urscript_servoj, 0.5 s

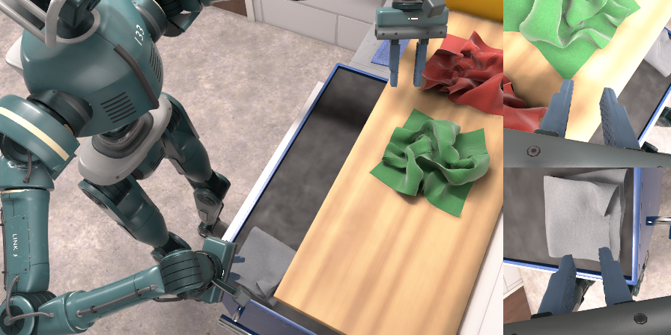R joints 54 54 -49 107 88 -84 37, 458 -201 486, 9 43 -90, 14 -90 -41, 25. L joints 93 26 -46 54 86 -99 -36, 624 182 730, 25 -52 -82, -91 -42 0, 29. Torso joints 498. Base. Camera 736 -403 1417, -34 39 -86, 86 49 -12
servoj([0.9411, 0.9497, -0.8472, 1.8632, 1.5381, -1.4713, 0.6408]) # right
rq_move(197) # right
servoj([1.6183, 0.4605, -0.8082, 0.9393, 1.5080, -1.7326, -0.6311]) # left
rq_move(189) # left
set_torso([0.498])
set_base([0.000, 0.000, 0.0000])

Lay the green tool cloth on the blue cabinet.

servoj([0.9800, 0.9408, -0.8538, 1.9085, 1.4934, -1.4964, 0.6237]) # right
